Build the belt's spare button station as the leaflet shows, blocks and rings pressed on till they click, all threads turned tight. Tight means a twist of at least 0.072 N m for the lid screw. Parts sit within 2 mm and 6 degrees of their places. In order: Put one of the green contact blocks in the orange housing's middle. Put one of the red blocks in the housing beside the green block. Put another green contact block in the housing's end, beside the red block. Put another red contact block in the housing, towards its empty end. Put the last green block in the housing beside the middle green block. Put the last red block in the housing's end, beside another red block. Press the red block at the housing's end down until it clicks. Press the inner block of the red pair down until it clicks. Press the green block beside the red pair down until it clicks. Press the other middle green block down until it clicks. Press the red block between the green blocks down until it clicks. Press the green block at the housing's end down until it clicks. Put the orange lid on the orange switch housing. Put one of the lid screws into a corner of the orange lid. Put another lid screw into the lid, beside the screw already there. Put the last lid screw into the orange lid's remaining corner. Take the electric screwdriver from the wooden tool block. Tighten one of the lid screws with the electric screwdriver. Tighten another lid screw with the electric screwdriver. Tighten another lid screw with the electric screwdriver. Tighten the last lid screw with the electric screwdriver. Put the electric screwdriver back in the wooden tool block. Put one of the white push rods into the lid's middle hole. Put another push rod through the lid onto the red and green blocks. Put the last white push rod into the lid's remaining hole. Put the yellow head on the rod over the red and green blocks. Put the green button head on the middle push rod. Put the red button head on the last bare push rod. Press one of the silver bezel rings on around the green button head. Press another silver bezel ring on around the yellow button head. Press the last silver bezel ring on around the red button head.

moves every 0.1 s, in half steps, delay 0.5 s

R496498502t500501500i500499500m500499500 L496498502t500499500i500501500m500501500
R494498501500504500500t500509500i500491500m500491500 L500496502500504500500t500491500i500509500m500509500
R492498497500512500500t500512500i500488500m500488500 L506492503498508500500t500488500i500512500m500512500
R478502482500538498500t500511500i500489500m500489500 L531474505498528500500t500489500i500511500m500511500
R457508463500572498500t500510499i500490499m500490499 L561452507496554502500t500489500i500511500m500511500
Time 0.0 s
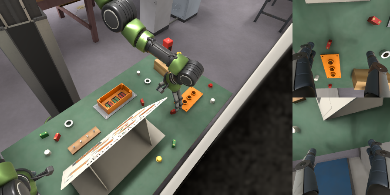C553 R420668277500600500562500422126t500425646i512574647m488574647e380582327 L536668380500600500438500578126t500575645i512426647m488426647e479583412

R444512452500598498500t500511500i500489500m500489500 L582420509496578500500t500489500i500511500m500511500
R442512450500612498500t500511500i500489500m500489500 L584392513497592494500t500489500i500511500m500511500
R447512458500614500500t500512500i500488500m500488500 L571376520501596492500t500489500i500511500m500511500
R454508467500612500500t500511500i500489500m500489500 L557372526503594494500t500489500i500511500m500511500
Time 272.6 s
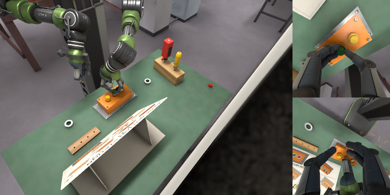C553 R437646390500600500515500599024t500479645i512520647m488520647e359588439 L468667390503600500400503497013t500516645i512486647m488485646e489606476

hold
hold
hold
L502506502
L502514504500500502500
L502518504m500502500
L500518504
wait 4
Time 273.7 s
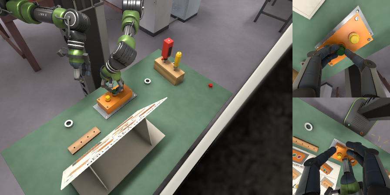C553 R437646390500600500515500599024t500479645i512520647m488520647e359588439 L469669390503600501400503497013t500516645i512486647m488485646e489606476

Lt500497499i500504499
Lt500499500i500501500m500501500
Lt500501500i500499500m500499500
Lt500502500i500498500m500498500
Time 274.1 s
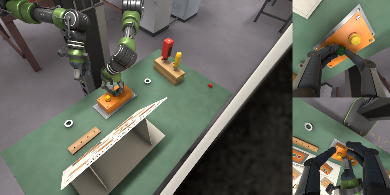C553 R437646390500600500515500599024t500479645i512520647m488520647e359588439 L469671390503600501400503497013t500516645i512486647m488485647e489606476

Lt500504500i500496500m500496500
Lt500504500i500495500m500495500
hold
hold
hold
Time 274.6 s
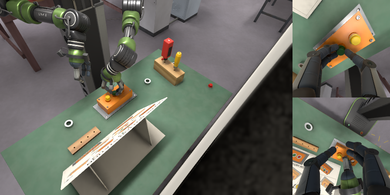C553 R437646390500600500515500599024t500479645i512520647m488520647e359588439 L469671390503600501400503497015t500517646i512485647m488485647e489606476

L500486500
L500472502t500504500i500497500m500497500
L510456503498498500500i500496500m500496500
L527454509498492500500
L568470516498480500500
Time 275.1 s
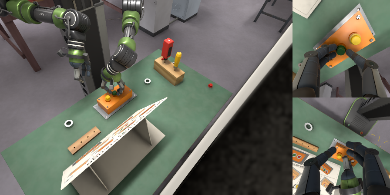C553 R437646390500600500515500599024t500479645i512520647m488520647e359588439 L469671390503600501400503497023t500521646i512480647m488480647e489606476

L610492528500468502500
L647502536500458502500
L666500539500452502500
L670502539500450500500
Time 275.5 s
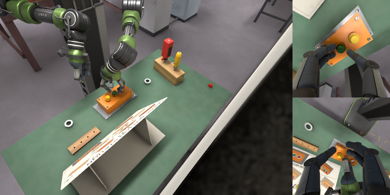C553 R437646390500600500515500599024t500479645i512520647m488520647e359588439 L470665390502600500400502496030t500524646i512477647m488477647e489607477

L665508537500450498500
L661514536500450498500
L661518536500450498500
L661520536500448498500
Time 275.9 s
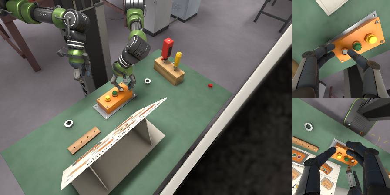C553 R437646390500600500515500599024t500479645i512520647m488520647e359588439 L492664395501600500403501474031t500525646i512476647m488476647e492608484

L661524536500446496500
L661524536500446496500
L663526536500444498500
L663524538498442498500
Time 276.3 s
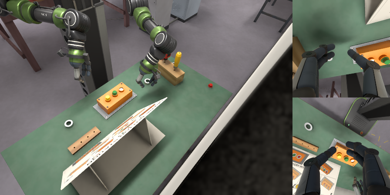C553 R437646390500600500515500599024t500479645i512520647m488520647e359588439 L521666401500600500416500446031t500525646i512476647m488476647e496608487

L663522538498440498500
L662518540500436500500
L662516540500434500500
L664516540500432500500
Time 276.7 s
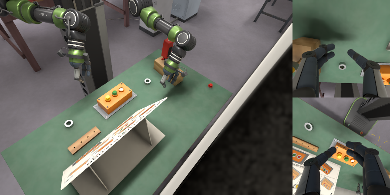C553 R437646390500600500515500599024t500479645i512520647m488520647e359588439 L548670407501600500437501422031t500525646i512476647m488476647e502607485

L662518540500432500500
L651516535500436498500
L630514529502444498500
L583514519502464498500
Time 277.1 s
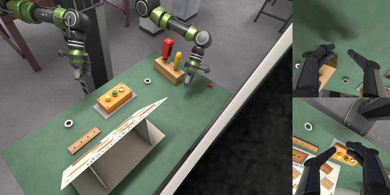C553 R437646390500600500515500599024t500479645i512520647m488520647e359588439 L573673413500600500465500406031t500525646i512476647m488476647e513604481

L537516508
L504514502
hold
hold
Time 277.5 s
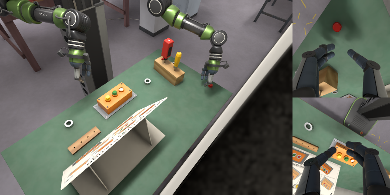C553 R437646390500600500515500599024t500479645i512520647m488520647e359588439 L602677420499600500507500400031t500525646i512476647m488476647e528598477

hold
hold
hold
hold
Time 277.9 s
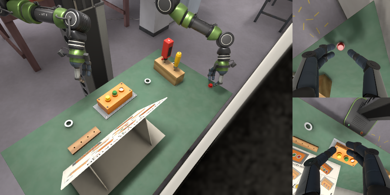C553 R437646390500600500515500599024t500479645i512520647m488520647e359588439 L607679421499600500515500401031t500525646i512476647m488476647e532596476

hold
hold
L498498500
L498498498
hold
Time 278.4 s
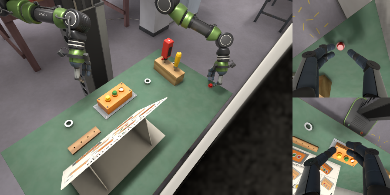C553 R437646390500600500515500599024t500479645i512520647m488520647e359588439 L607680421500600500515500401031t500525646i512476647m488476647e532596476

L498498500
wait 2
L498512502
L500526502
L500534502
L500534502
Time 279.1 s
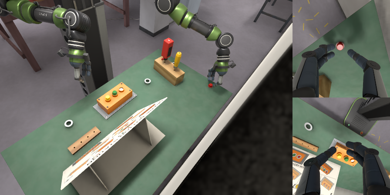C553 R437646390500600500515500599024t500479645i512520647m488520647e359588439 L607679421500600500515500401031t500525646i512476647m488476647e532596476

L498524502
L498512502498500498500
hold
hold
L498498500500500500500
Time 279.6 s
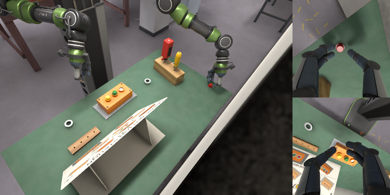C553 R437646390500600500515500599024t500479645i512520647m488520647e359588439 L607684421500600500515500401031t500525646i512476647m488476647e535594475

Lt500495500i500505500m500505500
Lt500491500i500508500m500509500
Lt500496499i500504499m500504499
Lt500497500i500504500m500504500
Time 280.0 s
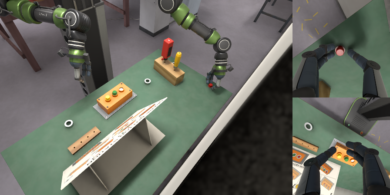C553 R437646390500600500515500599024t500479645i512520647m488520647e359588439 L607686421500600499515499401031t500525646i512476647m488476647e535594475

Lt500499499i500502499m500502499
Lt500495499i500504499m500504499
Lt500497500i500503500m500503500
Lt500499500i500501500m500501500
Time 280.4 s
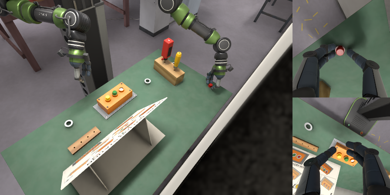C553 R437646390500600500515500599024t500479645i512520647m488520647e359588439 L607686421500600500515500401021t500519646i512481647m488481647e535594474

Lt500498499i500502499m500502499
hold
Lt500496499i500503499m500503499
hold
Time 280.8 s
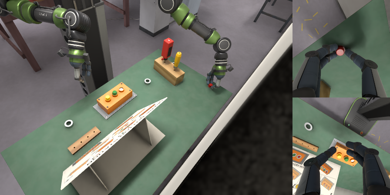C553 R437646390500600500515500599024t500479645i512520647m488520647e359588439 L607686421500600500515500401015t500516645i512484646m488484646e535594475

hold
L500486502
L500472502i500503499
L490456499500504500500m500503499
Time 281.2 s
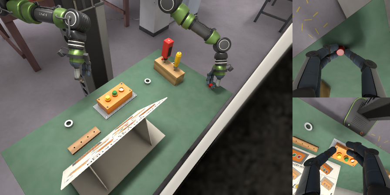C553 R437646390500600500515500599024t500479645i512520647m488520647e359588439 L607686421500600500515500401014t500516645i512485646m488485646e535594475

L473448495500510500500
L434460487500526500500
L395478482502542500500
L360484474502556500500
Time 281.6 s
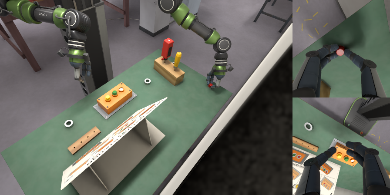C553 R437646390500600500515500599024t500479645i512520647m488520647e359588439 L607685421500600500515500401013t500515645i512485646m488485646e534594475

L341478468500562500500
L337474468500564500500
L339476468500562500500
L342478470502562502500
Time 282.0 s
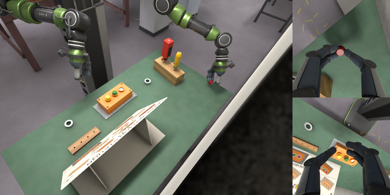C553 R437646390500600500515500599024t500479645i512520647m488520647e359588439 L598678419500600500502500400013t500515645i512485646m488485646e525600478

L342478470502560502500
L342478474502562502500
L342480474500562500500
L340482476500562500500
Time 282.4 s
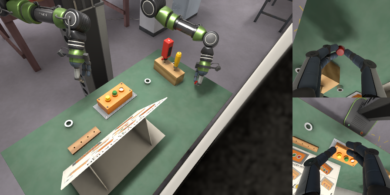C553 R437646390500600500515500599024t500479645i512520647m488520647e359588439 L571674413502600500466501406013t500515645i512485646m488485646e510605483

L340482478500562500500
L340482478500562502500
L340484478500560502500
L340484478502556502500
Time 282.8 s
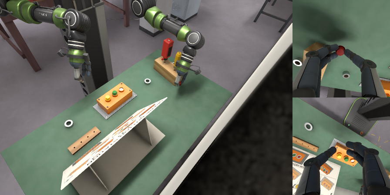C553 R437646390500600500515500599024t500479645i512520647m488520647e359588439 L544670408502600501434502425013t500515645i512485646m488485646e499608487

L340486478502554502500
L338484476500552502500
L342484476500550502500
L363486479500542502500
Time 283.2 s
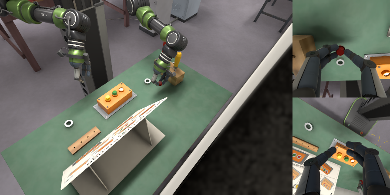C553 R437646390500600500515500599024t500479645i512520647m488520647e359588439 L520668405503600501414503450013t500515645i512485646m488485646e494608490

L392492484500532502500
L438508489
L475522497
L498522500
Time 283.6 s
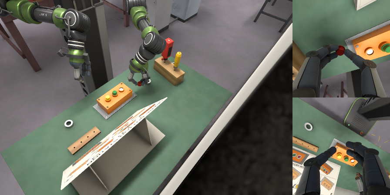C553 R437646390500600500515500599024t500479645i512520647m488520647e359588439 L490665400504600500401504483013t500515645i512485646m488485646e491608488

hold
L502504500498500502500
hold
L500500502
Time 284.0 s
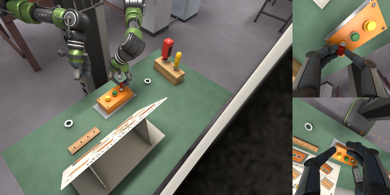C553 R437646390500600500515500599024t500479645i512520647m488520647e359588439 L476665398504600500400504497013t500515645i512485646m488485646e490608485

hold
hold
hold
hold
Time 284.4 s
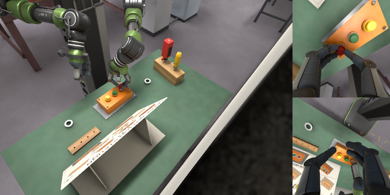C553 R437646390500600500515500599024t500479645i512520647m488520647e359588439 L476667398503600500400503497013t500515645i512485646m488485646e490608485

L502500502
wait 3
L500508502
L500514502502500500500
L500520502
L500518502
L500512502
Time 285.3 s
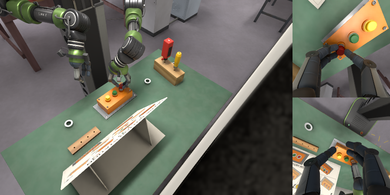C553 R437646390500600500515500599024t500479645i512520647m488520647e359588439 L476667398503600500400502498013t500515645i512485646m488485646e490608485

hold
hold
hold
Lt500498499i500502500m500502500
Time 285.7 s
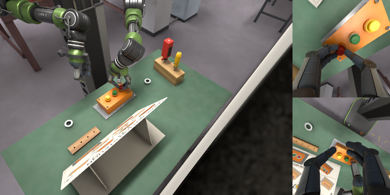C553 R437646390500600500515500599024t500479645i512520647m488520647e359588439 L476670398503600501400503498013t500515645i512485646m488485646e490608484

Lt500499500i500501500m500501500
Lt500501500i500499500m500499500
Lt500502500i500498500m500498500
Lt500503500i500496500m500496500
Li500497500m500497500
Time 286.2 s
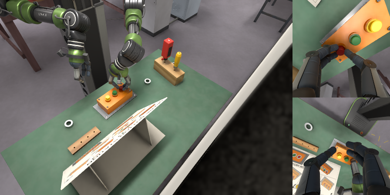C553 R437646390500600500515500599024t500479645i512520647m488520647e359588439 L476671398503600501400503498013t500515645i512485646m488485646e490608484

Lt500503500
Lm500499500
L500498500i500499500m500499500
L500488500t500501500
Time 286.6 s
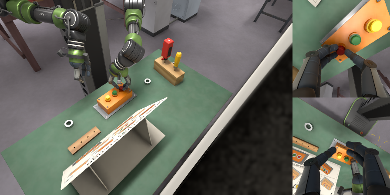C553 R437646390500600500515500599024t500479645i512520647m488520647e359588439 L476671398503600501400503498016t500517645i512483646m488484646e490608484

L500476500t500505500i500495500m500495500
L505460506t500513500i500487500m500487500
L514454515t500513500i500487500m500487500
L536472536500504502500
L561498557500508504500
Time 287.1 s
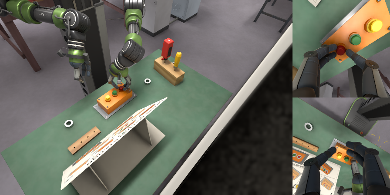C553 R437646390500600500515500599024t500479645i512520647m488520647e359588439 L476671398503600501400503498022t500520645i512481646m488481646e490608484

L591524578500510504500
L612536586500508504500
L621548589500508502500
L617552587498508500500
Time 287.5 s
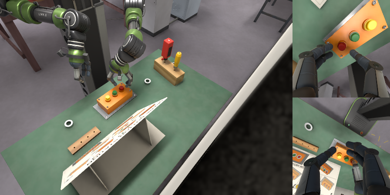C553 R437646390500600500515500599024t500479645i512520647m488520647e359588439 L479664400502600500400502498047t500533645i512468646m488469646e490608486

L604548579500512498500
L586540567502514498500
L555532540502512498500
L524526517
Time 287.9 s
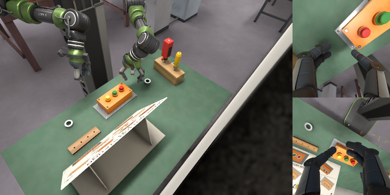C553 R437646390500600500515500599024t500479645i512520647m488520647e359588439 L496669413499600500400499503050t500534645i512467646m488467646e490609496

hold
L500508498
hold
hold
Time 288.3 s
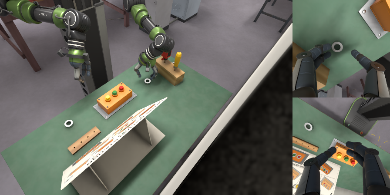C553 R437646390500600500515500599024t500479645i512520647m488520647e359588439 L512677426499600500401499511050t500534645i512467646m488467646e489609499

hold
hold
hold
L500504502
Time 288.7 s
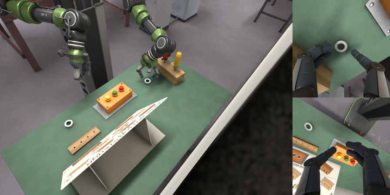C553 R437646390500600500515500599024t500479645i512520647m488520647e359588439 L512679425500600500401500511050t500534645i512467646m488467646e490609498

L498510500
L498526500
L498540500
L500538502
L500528502
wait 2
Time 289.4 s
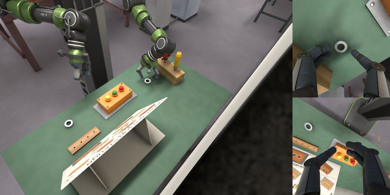C553 R437646390500600500515500599024t500479645i512520647m488520647e359588439 L512681425500600500401500511050t500534645i512467646m488467646e490609498

hold
Lt500496500i500504500m500504500
Lt500488500i500512500m500512500
hold
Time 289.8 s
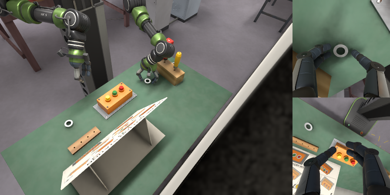C553 R437646390500600500515500599024t500479645i512520647m488520647e359588439 L512686425500600500401500511050t500534645i512467646m488467646e490609497

Lt500489500i500512500m500511500
Lt500492498i500506499m500506499
Lt500479491i500515494m500515494
Lt500467483i500525489m500525489
Lt500467482i500527488m500527488
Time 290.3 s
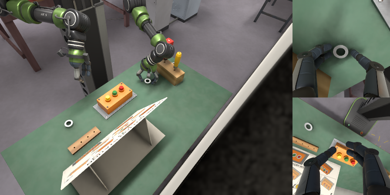C553 R437646390500600500515500599024t500479645i512520647m488520647e359588439 L512686425500600500401500511033t500526645i512475647m488475647e490609497

Lt500467483i500530488m500529488
Li500530487
hold
Lm500530487
